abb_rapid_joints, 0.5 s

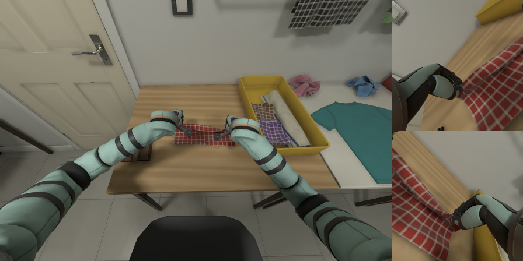R joints 30 24 -28 114 31 -103 78, 516 -139 52, 18 0 -98, 98 -8 18, 0, tips 15 39 103, 18 47 105, 4 42 103. L joints 46 31 -45 107 40 -94 85, 539 70 61, 18 -4 -98, -98 10 -18, 0, tips 11 -41 101, 19 -46 105, 3 -46 105. Torso joints 235. Base. Head 0 46. Camera 143 0 551, 59 0 -81, 0 -100 0
T_ROB_R: MoveAbsJ [29.7,23.6,-28.4,114.4,31.5,-102.8,78.4], vmax, fine, tool0;
T_ROB_R: g_MoveTo 0.0;
T_ROB_R: Set_thumb [15.0,38.7,102.6];
T_ROB_R: Set_index [17.5,46.9,105.4];
T_ROB_R: Set_middle [4.2,42.2,103.3];
T_ROB_L: MoveAbsJ [46.4,30.6,-45.5,106.9,39.6,-94.1,85.3], vmax, fine, tool0;
T_ROB_L: g_MoveTo 0.0;
T_ROB_L: Set_thumb [10.9,-40.8,101.3];
T_ROB_L: Set_index [18.6,-46.2,105.0];
T_ROB_L: Set_middle [2.5,-46.5,104.8];
Set_torso [235.0];
Set_base [0.0,0.0,0.0];
Set_head [-0.1,45.8];

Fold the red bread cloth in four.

T_ROB_R: MoveAbsJ [35.2,23.5,-22.8,115.0,38.4,-104.6,76.2], vmax, fine, tool0;
T_ROB_R: Set_thumb [17.4,65.2,86.3];
T_ROB_R: Set_index [16.4,24.8,93.9];
T_ROB_R: Set_middle [3.9,35.4,99.5];
T_ROB_L: MoveAbsJ [50.3,32.4,-39.2,111.3,47.9,-98.6,86.2], vmax, fine, tool0;
T_ROB_L: Set_thumb [17.0,-64.4,86.9];
T_ROB_L: Set_index [16.6,-25.4,94.1];
T_ROB_L: Set_middle [3.9,-36.8,99.7];
Set_base [-0.2,0.0,0.0];
